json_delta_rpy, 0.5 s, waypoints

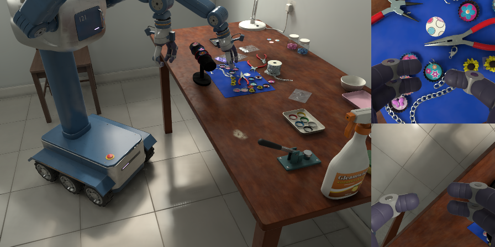R 618 -79 899, 0 0 -100, 1 100 0, 30, tips 0 -24 130, 12 23 131, -12 23 131. L 783 243 793, 33 13 -94, 25 -97 -5, 24, tips 0 21 129, 12 -20 130, -12 -20 130. Camera 1230 -1018 1411, -40 71 -58, 88 48 -2

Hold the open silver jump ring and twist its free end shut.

{"right": {"position": {"x": 0.3, "y": 0.1, "z": -0.2}, "thumb": {"thumb_x": 0.0, "thumb_y": 0.1, "thumb_z": -0.4}, "index": {"index_x": 0.0, "index_y": 0.5, "index_z": -0.4}, "middle": {"middle_x": 0.0, "middle_y": 0.5, "middle_z": -0.4}}, "left": {"position": {"x": 0.4, "y": -0.1, "z": -28.0}, "rotation": {"roll": 0.0, "pitch": -0.1, "yaw": 0.0}, "grip": 0.20, "thumb": {"thumb_x": 0.0, "thumb_y": 0.2, "thumb_z": 0.1}, "index": {"index_x": 0.0, "index_y": -1.0, "index_z": 0.3}, "middle": {"middle_x": 0.0, "middle_y": 0.0, "middle_z": 0.3}}}
